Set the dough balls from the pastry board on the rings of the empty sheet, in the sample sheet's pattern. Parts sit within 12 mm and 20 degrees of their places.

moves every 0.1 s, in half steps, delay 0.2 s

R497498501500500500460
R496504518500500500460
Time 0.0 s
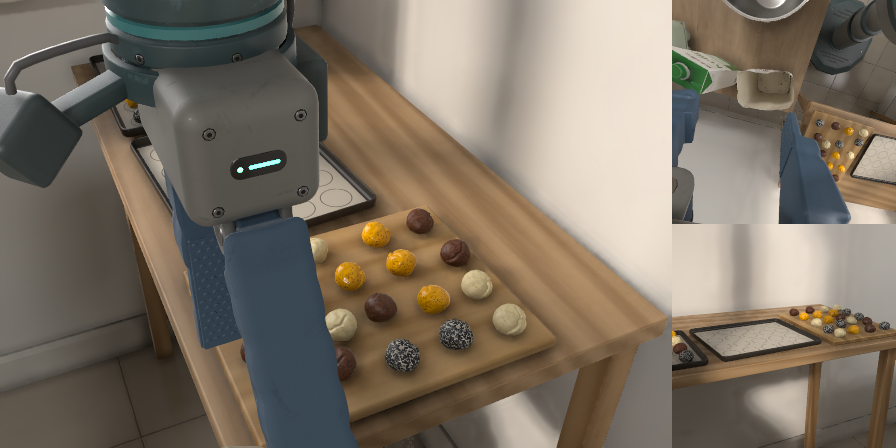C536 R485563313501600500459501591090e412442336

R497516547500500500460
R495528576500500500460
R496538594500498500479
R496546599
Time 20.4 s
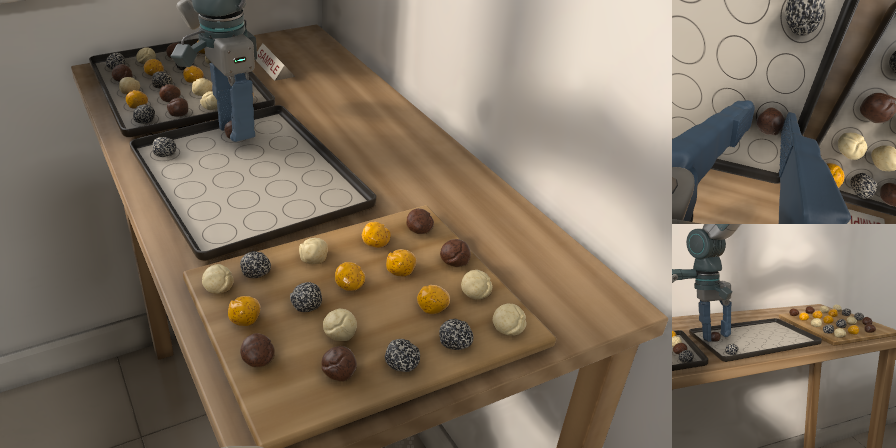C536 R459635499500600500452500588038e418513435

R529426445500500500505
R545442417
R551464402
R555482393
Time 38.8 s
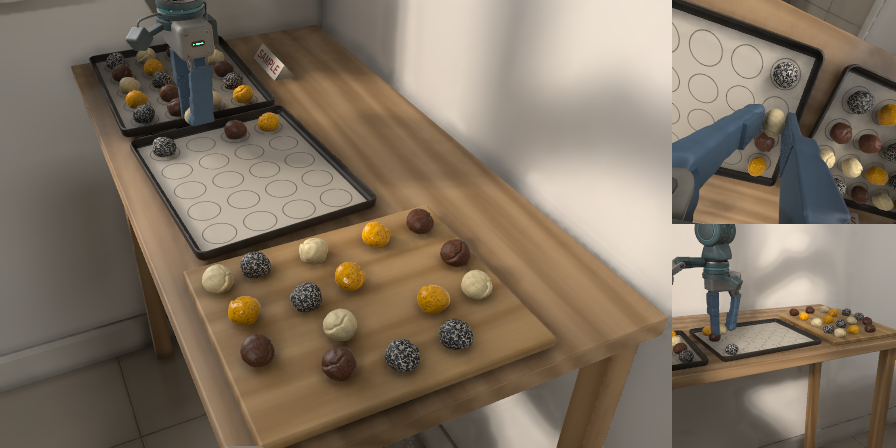C536 R447626492500600500452500588025e412495433

R498518499
R497538501
R496544498
R498530499
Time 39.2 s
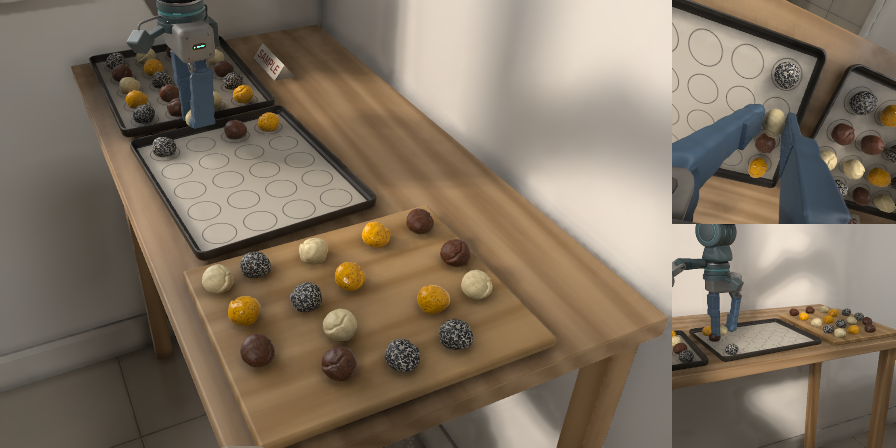C536 R447628492500600500452500588025e412496434

R499516497
R499508497500500500513
hold
hold
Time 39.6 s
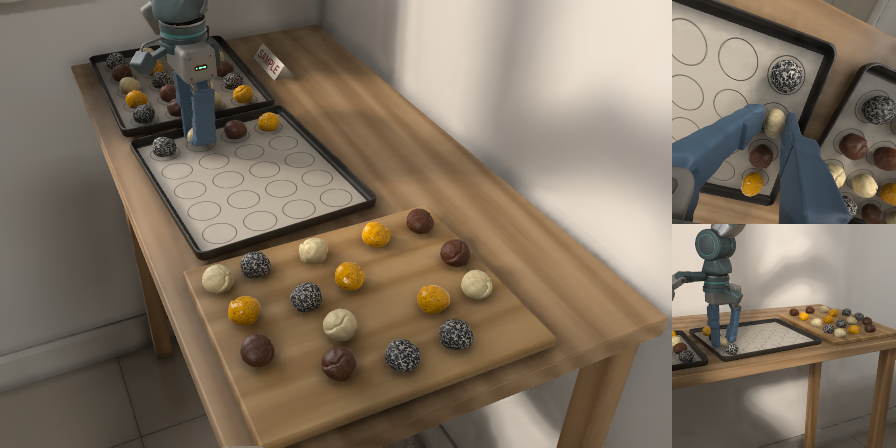C536 R447635492500600500452500588025e413501435

hold
hold
hold
hold
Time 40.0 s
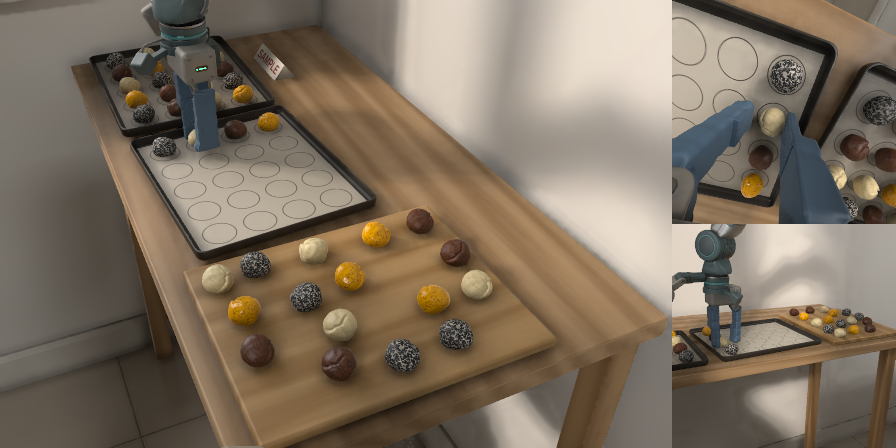C536 R447635492500600500452500588038e413502435

hold
R498470499
R499442497
R503422477
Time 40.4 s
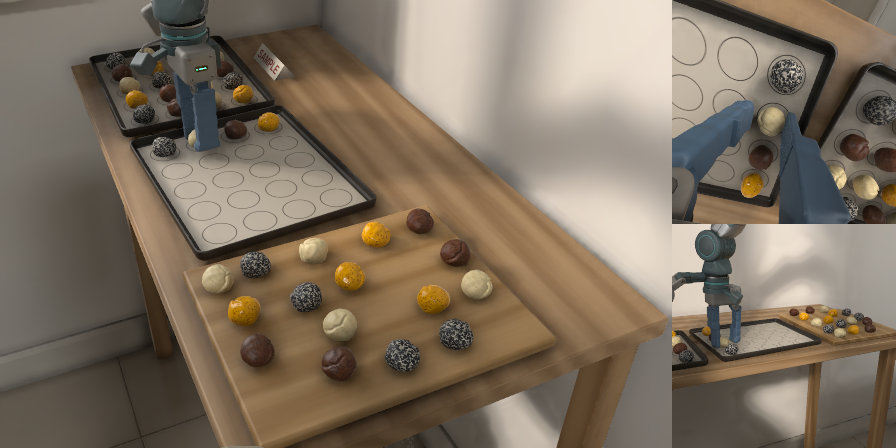C536 R447635492500600500452500588038e413502435

R509428445500500500505
R515444415
R516464398
R518482390
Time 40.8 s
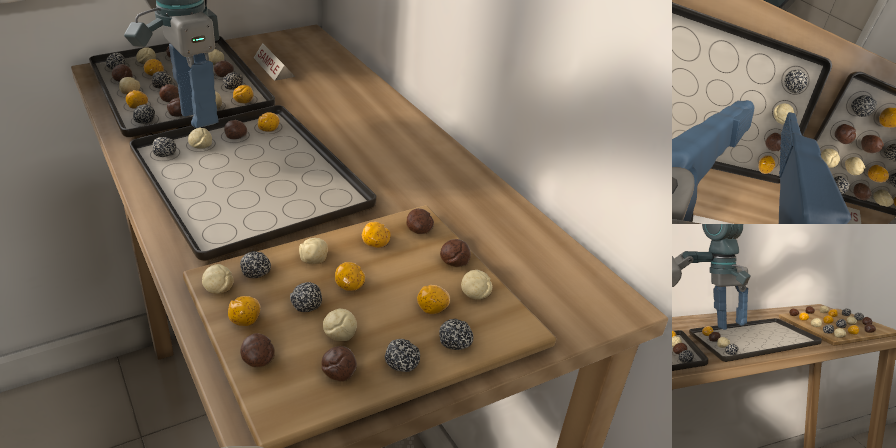C536 R449621486500600500452500588039e413490431

R518490390
R518494388
R517496387
R518496388
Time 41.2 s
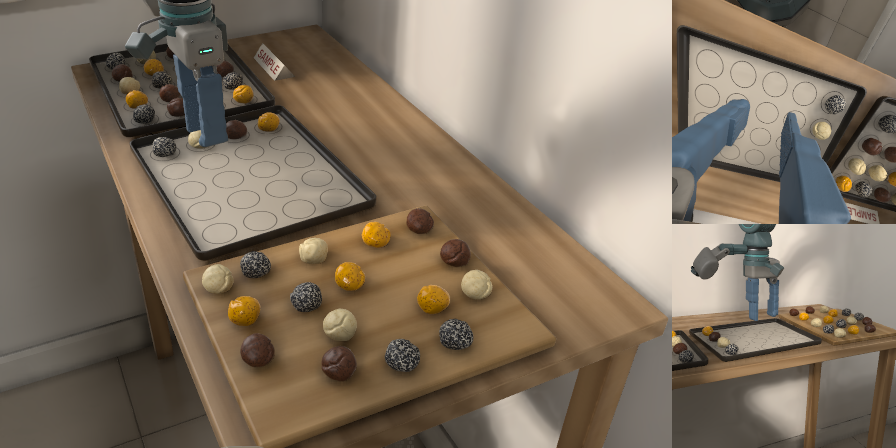C536 R454618465500600500452500588043e417479421

R518496388
R518496388
R518498388
R518498388
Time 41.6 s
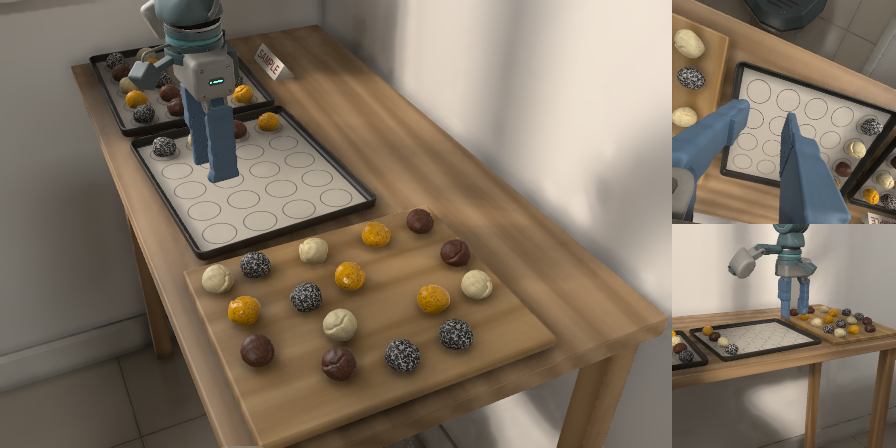C536 R460618443500600500452500588043e424473410

R518498388
R518496388
R518496388
R518498390
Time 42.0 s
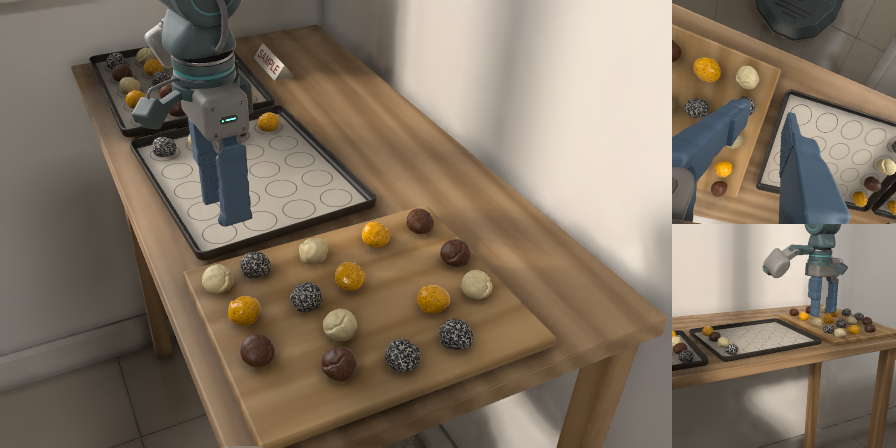C536 R466618421500600500452500588043e430469398

R518500390
R518502390
R519506392
R516514409
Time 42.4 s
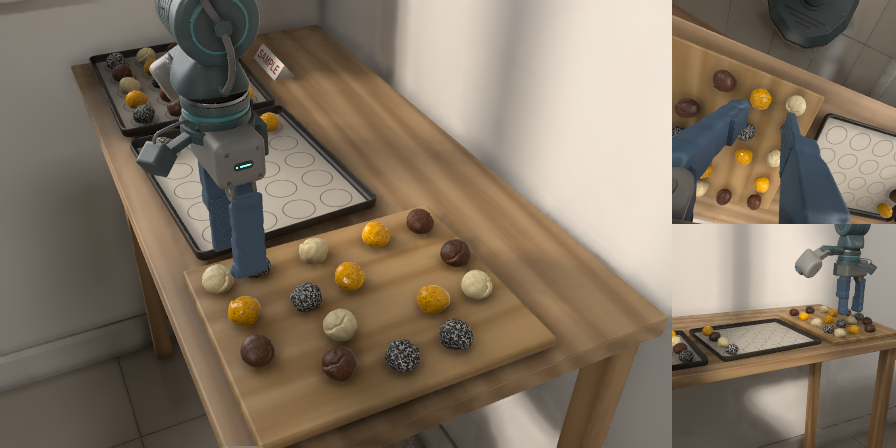C536 R472618399500600500452500588043e436467385

R512522429
R505520459
R501514483500500500500
R499504497
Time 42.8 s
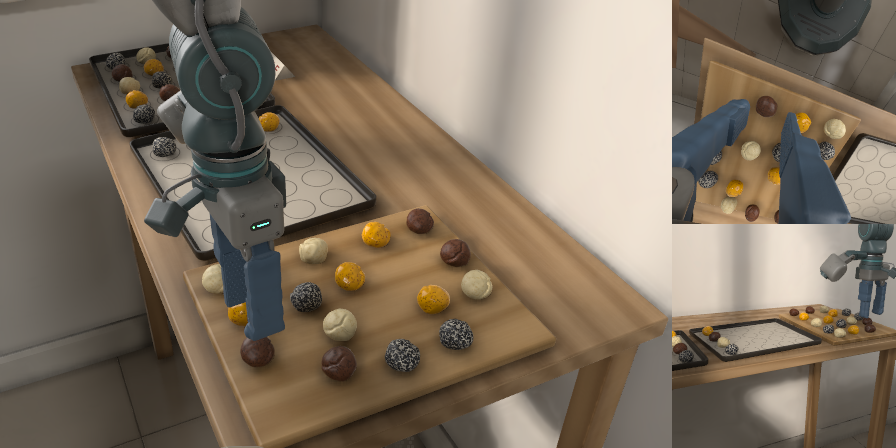C536 R476622382500600500452500588043e442469373

hold
hold
hold
hold
